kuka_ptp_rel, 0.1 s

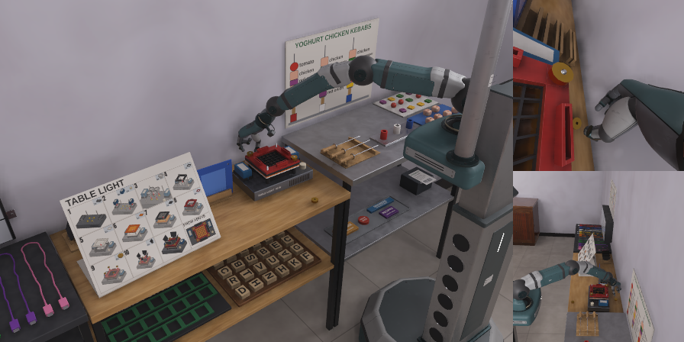R joints -33 76 49 16 -17, 699 420 75, 13 -12 -98, 69 72 0, 22, tips 15 21 124, 15 73 125, 7 43 74. Torso joints 733. Base. Camera -704 1293 1033, 71 -46 -54, -56 -83 -3

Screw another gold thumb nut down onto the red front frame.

PTP_REL {A1 -0.01, A2 0.66, A3 -0.64, A4 -0.02, A5 0.01}
GRIP(22.4)
